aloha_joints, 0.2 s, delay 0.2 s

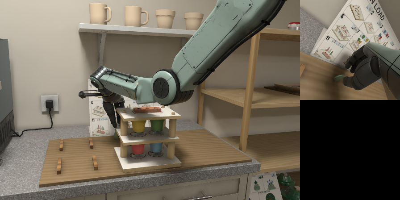R joints 2 36 59 -39 -75 49, 761 -146 96, -10 -20 -98, 64 -76 9, 23, tips 19 36 149, 31 80 150, 8 77 150, -14 48 79. Torso joints 825. Base. Camera -67 548 426, 65 -73 -20, -74 -67 4
[0.031, 0.625, 1.028, -0.683, -1.305, 0.850, 0.20, 0.019, 0.036, 0.149, 0.031, 0.080, 0.150, 0.008, 0.077, 0.150, -0.014, 0.048, 0.079, 0.825, 0.000, 0.000, 0.000]

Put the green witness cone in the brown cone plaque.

[0.032, 0.624, 1.021, -0.683, -1.298, 0.854, 0.15, 0.019, 0.038, 0.149, 0.031, 0.073, 0.150, 0.008, 0.073, 0.150, -0.014, 0.048, 0.079, 0.825, 0.000, 0.000, 0.000]
